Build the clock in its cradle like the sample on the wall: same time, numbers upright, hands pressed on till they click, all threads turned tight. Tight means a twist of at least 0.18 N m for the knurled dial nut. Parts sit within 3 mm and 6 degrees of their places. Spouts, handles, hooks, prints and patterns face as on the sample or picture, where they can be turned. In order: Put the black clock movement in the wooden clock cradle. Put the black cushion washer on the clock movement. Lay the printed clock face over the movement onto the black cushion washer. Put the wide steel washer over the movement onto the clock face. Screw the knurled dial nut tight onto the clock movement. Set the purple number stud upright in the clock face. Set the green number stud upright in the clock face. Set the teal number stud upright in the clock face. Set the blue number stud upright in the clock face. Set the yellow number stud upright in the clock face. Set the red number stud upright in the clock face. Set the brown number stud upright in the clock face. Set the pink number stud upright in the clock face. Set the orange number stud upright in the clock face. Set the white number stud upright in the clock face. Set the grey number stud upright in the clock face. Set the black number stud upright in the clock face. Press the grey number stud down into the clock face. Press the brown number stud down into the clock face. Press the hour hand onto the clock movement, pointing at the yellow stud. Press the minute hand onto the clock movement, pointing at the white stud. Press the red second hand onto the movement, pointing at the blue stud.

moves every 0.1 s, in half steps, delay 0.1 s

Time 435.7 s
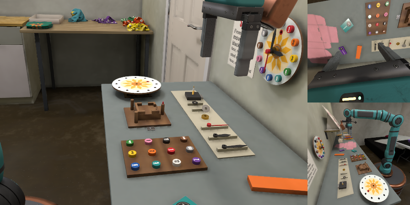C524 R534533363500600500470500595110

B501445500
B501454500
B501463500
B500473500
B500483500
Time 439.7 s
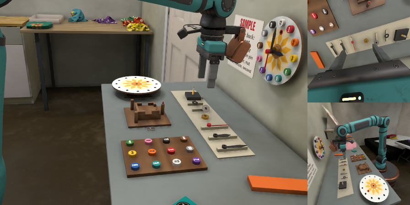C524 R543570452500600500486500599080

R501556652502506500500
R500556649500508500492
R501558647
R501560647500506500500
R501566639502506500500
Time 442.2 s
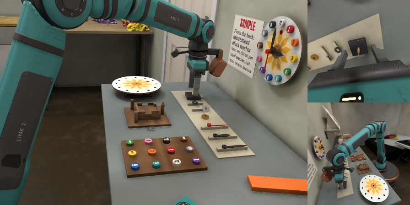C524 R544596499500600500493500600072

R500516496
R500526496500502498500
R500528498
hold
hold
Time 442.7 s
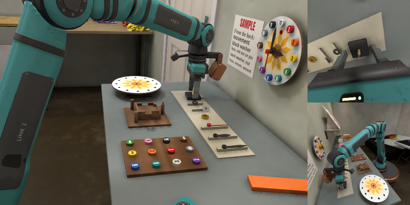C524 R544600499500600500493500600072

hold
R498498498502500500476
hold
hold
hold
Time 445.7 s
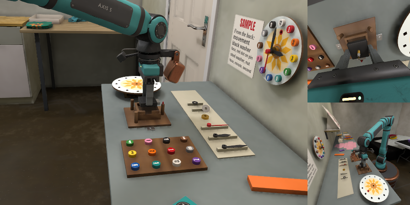C524 R499590455500600500480500598054

hold
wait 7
R498500500
R496504499
R496508499
R498510498
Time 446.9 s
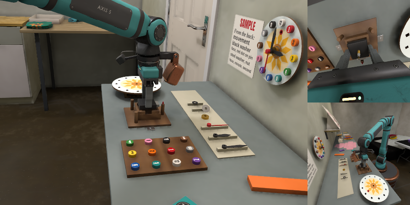C524 R498591455500600500480500598054

R498510498
R498512498
R498512498
R498510498
hold
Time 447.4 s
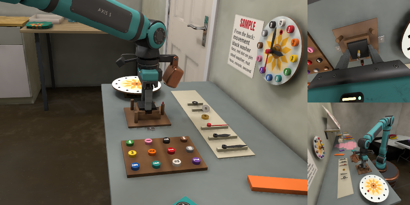C524 R498594455500600500480500598054

R498502498
hold
hold
R498498498
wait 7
R498498498500500500510
R498498498500500500509
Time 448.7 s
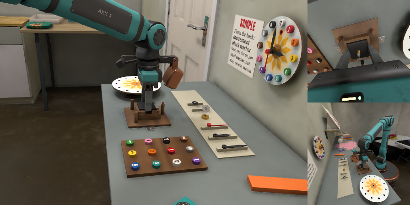C524 R498594455500600500480500598054

hold
hold
R500496500
R502486500
R509474504
R533460519
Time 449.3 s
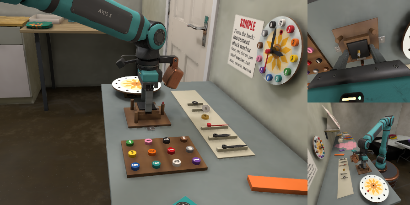C524 R499594455500600500480500598063

R564456537
R597466556
R619486569500500500490
R629504577
R635518580500500500480
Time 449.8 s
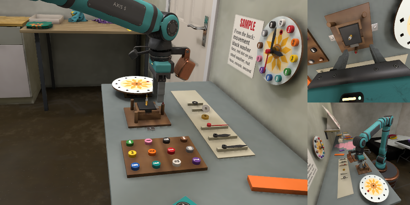C524 R513588463500600500480500598053

R633526578
R628532575500500500494
R613536565
R593536553
R566532538
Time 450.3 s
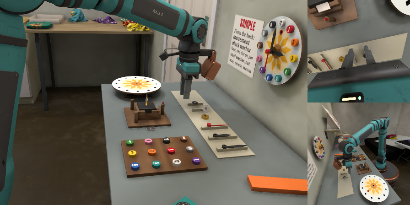C524 R536594477499600499480500598031

R542526523
R522516513
R509508504
hold
hold
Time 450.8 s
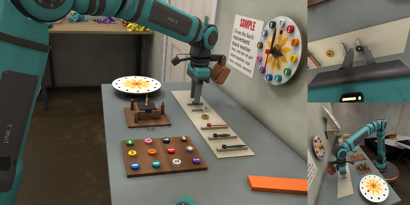C524 R543598481500600500480500598031

hold
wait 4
R500504498
R500510500
R500516500
R498516500
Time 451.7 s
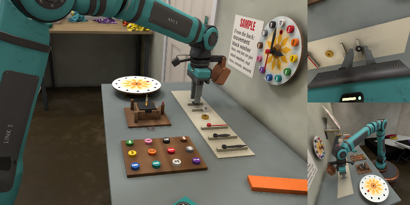C524 R544599481500600500480500598031

R498510498
hold
hold
R498498498502500500488
hold
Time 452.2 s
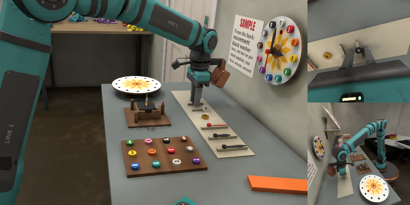C524 R544601481500600500480500598031

hold
hold
hold
hold
R500494498
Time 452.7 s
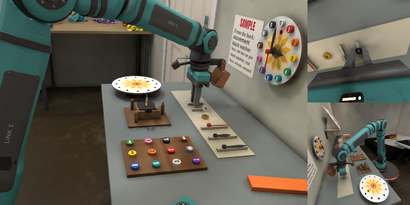C524 R544601481500600500480500598020

R500490498
R500484498
R498480498
R498476498
R498476498
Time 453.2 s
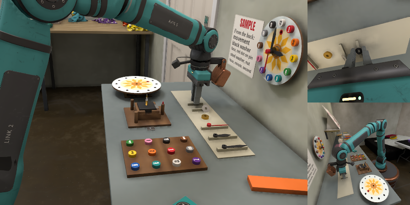C524 R544600481500600500480499598020

R498482498
hold
hold
hold
R493486495
R484474489
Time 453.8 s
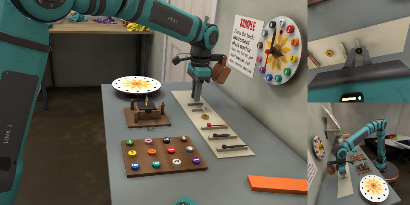C524 R544597481500600500480500598020

R460458476
R433448458
R406444442
R386444430
R375450424
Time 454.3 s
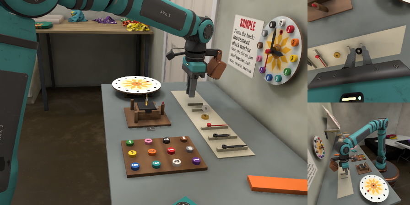C524 R534590476500600501480499598020

R369454421
R369460419
R371466421
R384474428
R400484439
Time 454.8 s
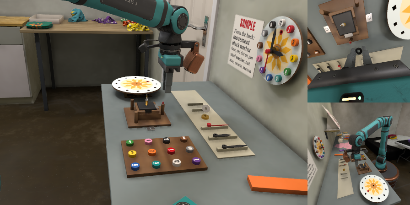C524 R511583462500600501480499598020

R427496455
R451506470
R473506482
hold
R493500495
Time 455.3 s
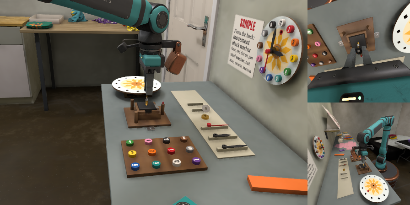C524 R499582455500600501480499598020

hold
hold
hold
R498506500
R498516500
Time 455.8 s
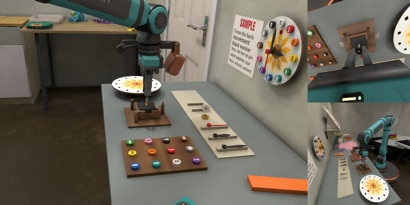C524 R498583454500600500480499598020

R498526500
R500532498
R500536498
R500538498
R498536500
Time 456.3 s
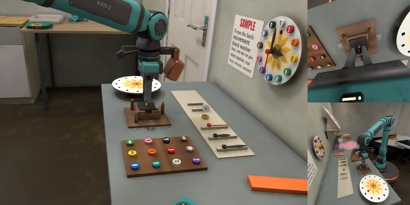C524 R499589454500600500480500598020

R498530500
hold
R498510498
hold
hold
